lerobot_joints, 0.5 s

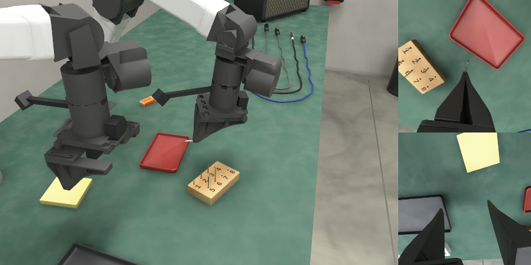R joints 52 32 65 84 92 46, 270 13 114, 2 -3 -100, -10 99 -3, 75. L joints 5 31 80 77 89 37, 397 240 64, -12 0 -99, -51 86 6, 1. Camera 632 -357 523, -29 77 -57, 93 36 1
{"right_j1.pos": 52.3, "right_j2.pos": 31.7, "right_j3.pos": 65.3, "right_j4.pos": 83.6, "right_j5.pos": 92.1, "right_j6.pos": 46.3, "right_grip.pos": 100, "left_j1.pos": 5.4, "left_j2.pos": 30.9, "left_j3.pos": 79.6, "left_j4.pos": 76.6, "left_j5.pos": 89.3, "left_j6.pos": 36.5, "left_grip.pos": 1}

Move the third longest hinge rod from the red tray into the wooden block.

{"right_j1.pos": 52.3, "right_j2.pos": 31.7, "right_j3.pos": 65.3, "right_j4.pos": 83.6, "right_j5.pos": 92.1, "right_j6.pos": 46.3, "right_grip.pos": 100, "left_j1.pos": 3.2, "left_j2.pos": 33.5, "left_j3.pos": 74.7, "left_j4.pos": 76.0, "left_j5.pos": 89.4, "left_j6.pos": 55.2, "left_grip.pos": 0}
